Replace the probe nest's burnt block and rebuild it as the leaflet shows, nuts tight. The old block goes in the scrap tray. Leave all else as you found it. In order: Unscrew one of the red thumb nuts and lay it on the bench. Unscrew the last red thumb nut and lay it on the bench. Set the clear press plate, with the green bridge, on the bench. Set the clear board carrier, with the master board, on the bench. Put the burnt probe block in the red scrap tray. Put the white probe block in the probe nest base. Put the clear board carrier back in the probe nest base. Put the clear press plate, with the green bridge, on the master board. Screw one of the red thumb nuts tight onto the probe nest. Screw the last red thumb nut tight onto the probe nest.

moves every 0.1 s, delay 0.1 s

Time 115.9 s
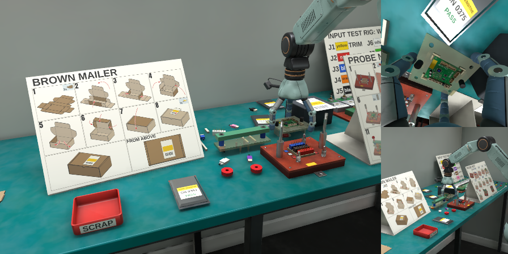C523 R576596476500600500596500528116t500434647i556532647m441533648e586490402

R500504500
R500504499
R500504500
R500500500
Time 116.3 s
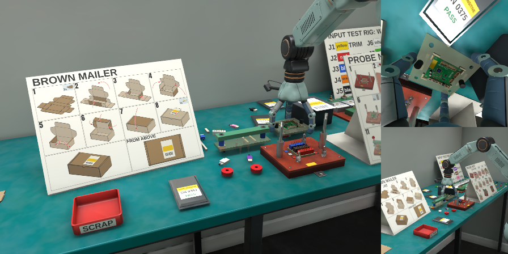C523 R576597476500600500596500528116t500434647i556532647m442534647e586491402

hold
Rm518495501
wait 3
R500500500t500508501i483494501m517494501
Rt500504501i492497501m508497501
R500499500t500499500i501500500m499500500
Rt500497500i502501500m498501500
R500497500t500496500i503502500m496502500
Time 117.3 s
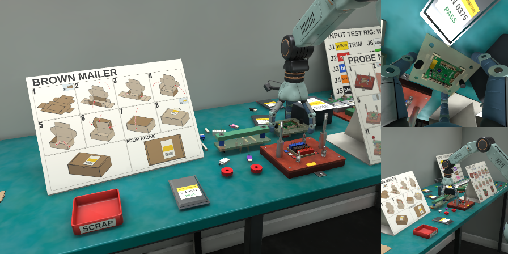C523 R576597476500600500596500528119t500433648i558533647m440534647e586491402

R500492500t500496500i503502500
R500486500t500497500i503502500m499501500
R500483500m501500500
R500484500i502501500m501500500
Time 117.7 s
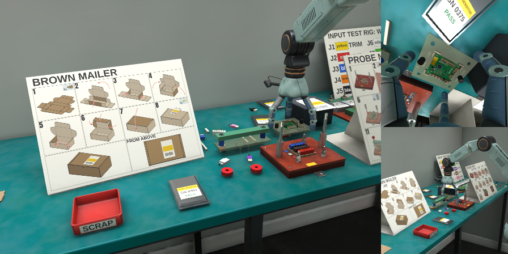C523 R576593476500600500596500528127t500429648i561535647m437536647e586490401

R500488500t500499499m500500499
R500493500
hold
hold
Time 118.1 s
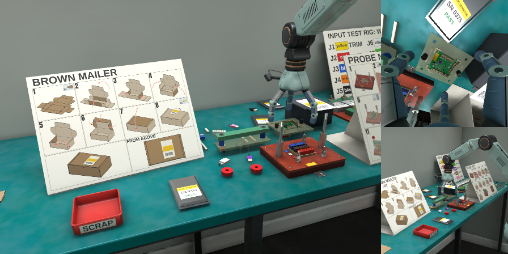C523 R576588476500600500596500528128t500428647i563536647m438536647e587488399

hold
R500493500t500513500i491495499m511494500
R500483500
R500469501i491495500m511494500
R500456500t500505500i489494500m511494500
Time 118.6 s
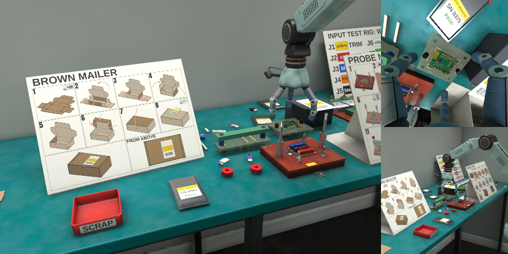C523 R576585476500600500596500529111t500437647i556532647m446532646e587487398

R500448500t500503500i489494500m511493500
R500445500t500504500i490494500m511493500
R500454497t500507500i490494500m510494500
R499464494500497500500t500509500i489494500m510494500
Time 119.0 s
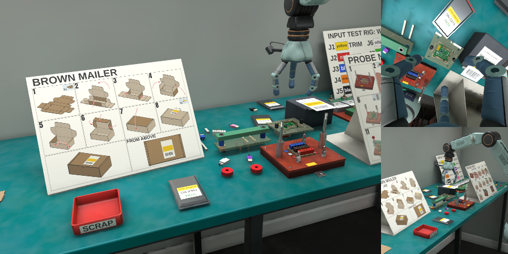C523 R576564476500600500596500529089t500443647i544525646m458524646e588482393

R498477489500483500500t500509500i490494500m504498500
R497486483500466500500t500510500i496498500m504498500
R496493478500453500500t500512500i496498500m503498500
R495496474500446500500t500501500i497498500
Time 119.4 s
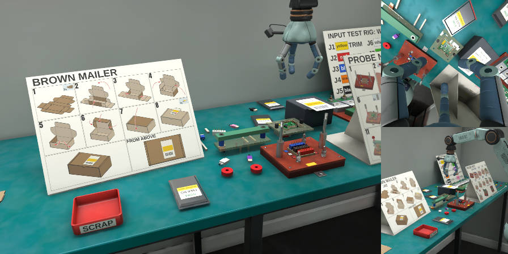C523 R575552472500600501585500552067t500454647i534519647m466520646e588477386

R495499471499443500500t500504499i491495498m509495498
R495500470499442500500i498499500m502499500
R494500470500442500500t500508499i495497499m506497499
R494499469500442500500t500500501i502501501m498501501
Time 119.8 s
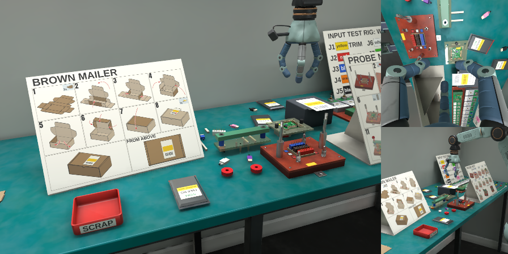C523 R573552459499600500518500598054t500460646i528516646m472516646e589470376

R494499469500442500500t500502501i503502501m497502501
R495500471500443500500
R496502474499442499500
R496504478500445499500
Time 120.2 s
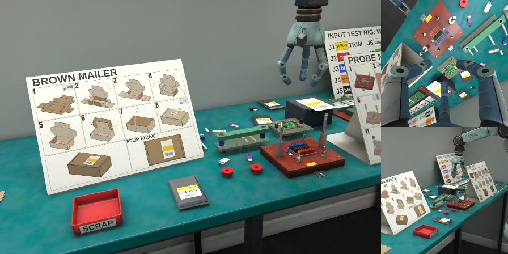C523 R570551446499600501436499577055t500463647i530518647m470518647e591465365

R496507481500459500500
R497511484499476500500
R498521490499488500500
R499529495
